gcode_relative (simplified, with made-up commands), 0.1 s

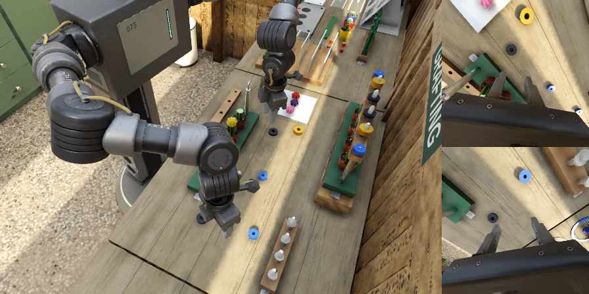R 604 -274 112, -1 1 -100, 95 -32 -1, 64. L 505 126 122, 0 0 -100, 79 -61 0, 39. Camera 818 -540 847, -38 49 -78, 79 61 0

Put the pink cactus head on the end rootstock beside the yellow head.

T2 G91 G1 X2.2 Y23.5 Z-7.3 A0.0 B0.0 C3.4 S38.8
